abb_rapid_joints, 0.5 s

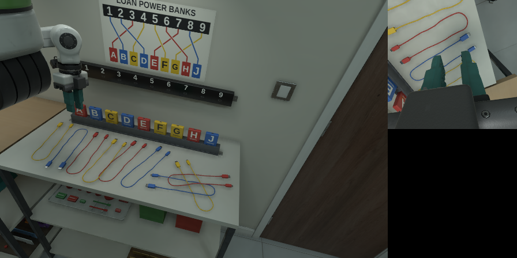R joints -83 82 91 125 -89 -99 58, 607 119 1131, -14 -1 -99, -98 18 13, 25. Torso joints 580. Base. Camera 53 -379 1549, 81 10 -58, 21 -97 13
MoveAbsJ [-83.3,81.7,90.7,125.2,-88.5,-99.5,57.8], vmax, fine, tool0;
g_MoveTo 24.6;
Set_torso [580.4];
Set_base [0.0,0.0,0.0];

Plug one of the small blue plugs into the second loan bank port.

MoveAbsJ [-92.0,80.5,97.7,116.8,-84.1,-97.3,113.6], vmax, fine, tool0;
Set_base [0.1,0.2,0.0];
